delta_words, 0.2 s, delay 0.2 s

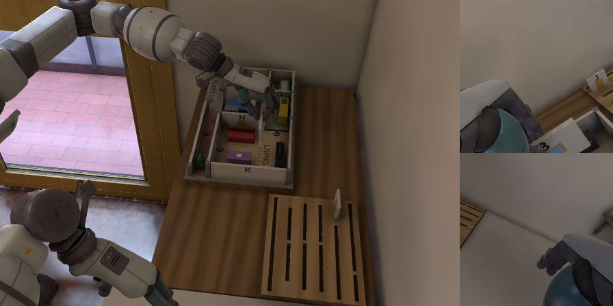R -165 793 428, 0 100 -1, 93 0 -37, 119, tips 21 -14 152, 30 130 154, 6 130 155. L 92 886 1079, 25 97 -5, -96 26 11, 3, tips 22 -48 153, 29 -70 155, 6 -71 154. Base. Camera 1042, 0 70 72, 100 0 0

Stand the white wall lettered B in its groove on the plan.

R right 0 tipaway 0 L left 53 up 4 away 92 tipleft 2 close 3t502478492i499514494m500507497 B500500500
